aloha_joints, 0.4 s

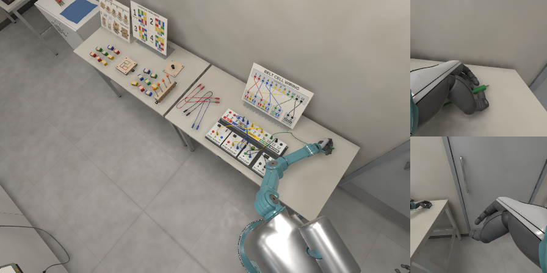R joints 68 112 -70 131 125 -27 20, 377 -323 1063, 6 70 -71, 100 -9 -1, 8, tips 15 30 124, 16 64 126, 6 43 74. L joints 48 28 -40 54 44 -22 63, 707 271 818, 43 -61 -67, -82 -57 -1, 9, tips 18 -29 106, 18 -64 107, 6 -43 74. Torso joints 299. Base. Camera -131 205 2387, 13 39 -91, 80 -58 -13
[0.846, 0.497, -0.702, 0.941, 0.763, -0.384, 1.099, 0.09, 0.018, -0.029, 0.106, 0.018, -0.064, 0.107, 0.006, -0.043, 0.074, 1.193, 1.951, -1.219, 2.289, 2.184, -0.475, 0.353, 0.09, 0.015, 0.030, 0.124, 0.016, 0.064, 0.126, 0.006, 0.043, 0.074, 0.299, 0.000, 0.000, 0.000]

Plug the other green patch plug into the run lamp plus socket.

[0.848, 0.496, -0.707, 0.933, 0.779, -0.381, 1.091, 0.04, 0.017, -0.030, 0.106, 0.018, -0.056, 0.108, 0.006, -0.043, 0.075, 1.191, 1.950, -1.216, 2.288, 2.182, -0.475, 0.356, 0.09, 0.015, 0.029, 0.124, 0.015, 0.064, 0.125, 0.006, 0.043, 0.074, 0.299, 0.000, 0.000, 0.000]
